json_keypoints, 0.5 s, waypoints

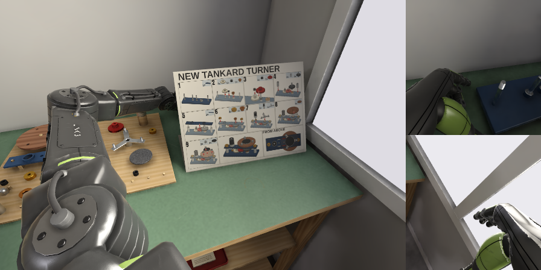R 403 -209 259, 0 0 -100, 98 18 0, 96, tips 15 -12 123, 21 106 124, 4 106 125, -13 107 122, -28 104 102. L 509 687 17, 63 -22 -75, -34 -94 0, 71, tips 15 12 123, 15 -106 124, 6 -44 74, -10 -40 66, -21 -39 60. Base. Head 52 38. Camera 74 70 471, 48 62 -62, 79 -62 0
{"right": {"points": [403.0, -208.4, 379.2, 345.7, -219.5, 259.4, 459.8, -198.5, 259.1], "thumb": [14.9, -12.0, 123.1], "index": [21.1, 105.6, 124.2], "middle": [3.9, 106.3, 125.3], "ring": [-12.5, 106.7, 121.6], "little": [-28.2, 104.4, 102.2]}, "left": {"points": [433.6, 713.4, 106.7, 493.7, 643.7, 17.1, 524.3, 729.8, 17.4], "thumb": [15.1, 11.7, 123.1], "index": [15.3, -105.7, 123.7], "middle": [6.2, -43.7, 74.3], "ring": [-9.7, -40.4, 65.7], "little": [-21.4, -39.1, 59.7]}, "base": [0.0, 0.0, 0.000], "head": [0.908, 0.663]}

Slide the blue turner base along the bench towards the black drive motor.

{"right": {"points": [403.2, -208.4, 379.1, 346.1, -219.6, 259.2, 460.1, -198.5, 259.0]}, "left": {"points": [468.9, 699.9, 100.9, 529.4, 630.5, 11.4, 559.4, 717.0, 11.5], "thumb": [15.2, 11.6, 123.8], "index": [14.7, -105.1, 123.6], "ring": [-9.8, -40.4, 65.8], "little": [-21.2, -39.1, 59.8]}, "base": [0.0, 0.1, 0.001], "head": [0.907, 0.663]}
